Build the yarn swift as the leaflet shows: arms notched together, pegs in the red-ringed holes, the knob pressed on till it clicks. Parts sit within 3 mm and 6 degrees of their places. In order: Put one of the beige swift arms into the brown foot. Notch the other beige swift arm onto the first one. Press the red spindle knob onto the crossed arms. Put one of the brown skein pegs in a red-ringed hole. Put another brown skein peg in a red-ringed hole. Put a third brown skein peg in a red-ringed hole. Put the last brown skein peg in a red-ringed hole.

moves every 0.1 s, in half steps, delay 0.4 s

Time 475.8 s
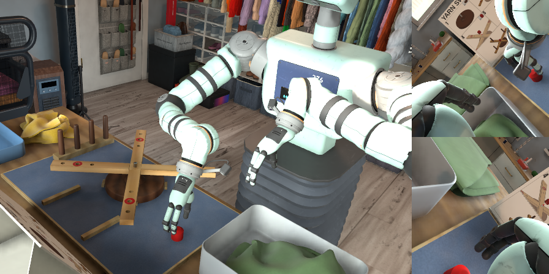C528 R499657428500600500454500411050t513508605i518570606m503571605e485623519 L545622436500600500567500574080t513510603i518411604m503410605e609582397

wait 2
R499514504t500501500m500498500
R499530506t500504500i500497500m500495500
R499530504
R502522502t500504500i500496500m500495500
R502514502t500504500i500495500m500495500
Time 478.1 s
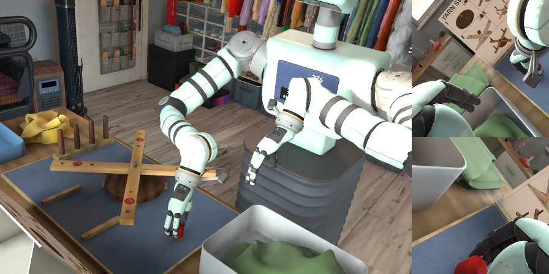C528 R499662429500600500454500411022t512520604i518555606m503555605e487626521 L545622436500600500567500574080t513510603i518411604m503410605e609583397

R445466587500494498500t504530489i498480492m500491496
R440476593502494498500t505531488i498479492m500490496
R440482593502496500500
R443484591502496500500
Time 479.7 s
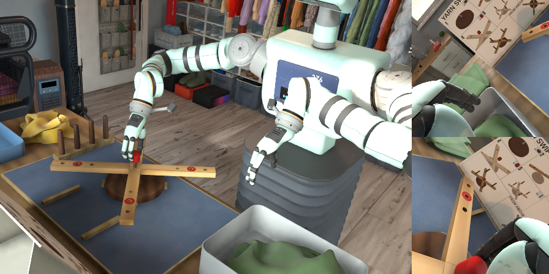C528 R464644479501600500463500407022t515520605i513555606m503554605e474605575 L545622436500600500567500574080t513510603i518411604m503410605e610583397

R504496501t499531489
hold
hold
hold
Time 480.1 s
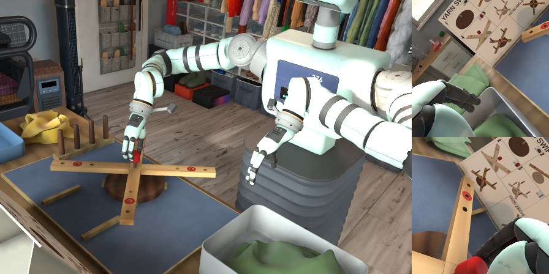C528 R464644479501600500463501407022t513519604i514555606m503554605e474605575 L545622436500600500567500574080t513510603i518411604m503410605e609583397

R506500499
R508504499502500502500
R506506499
R504506501t506532488i503480491
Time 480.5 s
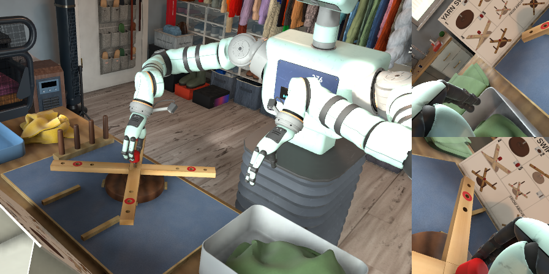C528 R465644479501600500463501407023t510519605i514554605m503554605e474605575 L545622436500600500567500574080t513510603i518411604m503410605e609583397

R502508500
R502512500
R502516500t507532488i499482493m500491497
R504514501
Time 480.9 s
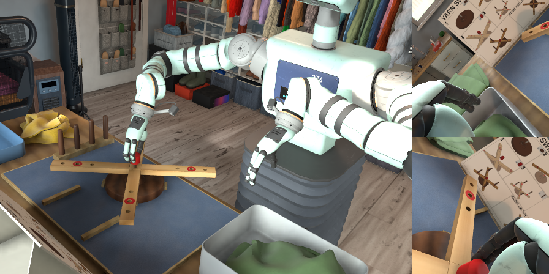C528 R465645479500600501463501407023t508518605i514553605m504554605e474606574 L545622436500600500567500574080t513510603i518411604m503410605e610583397

R502510502
R502514502
Rt509531488i500481492m500490496
R500516502
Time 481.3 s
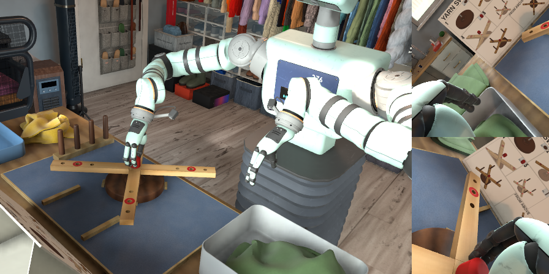C528 R465648479500600501463501407022t508519604i518553605m504555605e474608574 L545622436500600500567500574080t513510603i518411604m503410605e610583397

hold
hold
R502504502t505531488i498481492
R502498502
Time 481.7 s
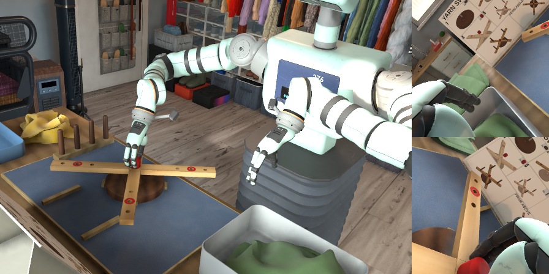C528 R465649479499600501463501407022t509520604i517553605m503555605e475609574 L545622436500600500567500574080t513510603i518411604m503410605e610583397

R502494502
R499490504
hold
hold
R499490504t504524493i503483494m501493498
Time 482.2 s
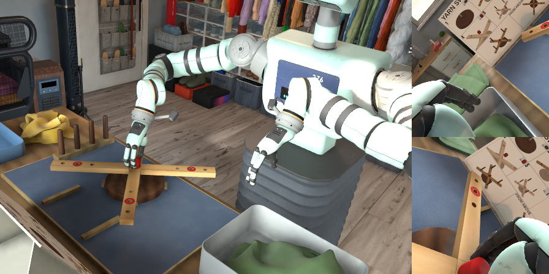C528 R466649479500600501463501407022t509519604i515553605m503555604e475609574 L545622436500600500567500574080t513510603i518411604m503410605e610583397

Rt501508499i502494499m500497500
R500490502t500499500i499500500m500501500
Rt499498500i498501500
Rt499498499i498501499m500502499
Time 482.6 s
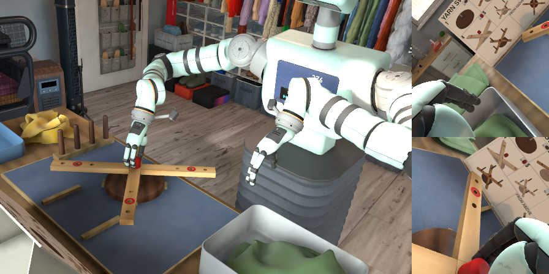C528 R466649479500600501463501407023t510519604i513554605m503555605e475609574 L545622436500600500567500574080t513510603i518411604m503410605e610583397

Rt499498499i499501499m500502499
Rt500496500i499506499m500506500
Rt502493500i501512499m500510500
Ri501511500
